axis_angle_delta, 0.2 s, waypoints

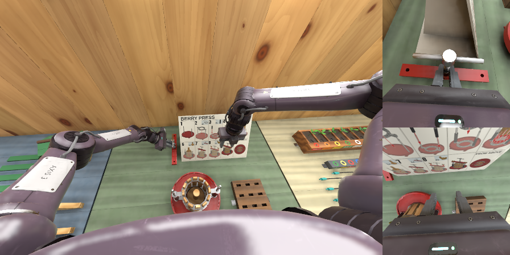R 440 -220 220, 0 0 -100, -2 -100 0, 44. L 566 65 47, -2 -70 -71, -100 2 0, 11. Base. Camera 133 -9 778, 61 -6 -79, -10 -99 0

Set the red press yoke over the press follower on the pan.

right position: 0.0 0.0 0.0; rotation: 0.29 0.96 0.00 0.3
left position: 0.0 0.0 8.0; rotation: -0.71 0.12 -0.70 0.2; gripper: 0.0
base: 0.0 0.0 0.0
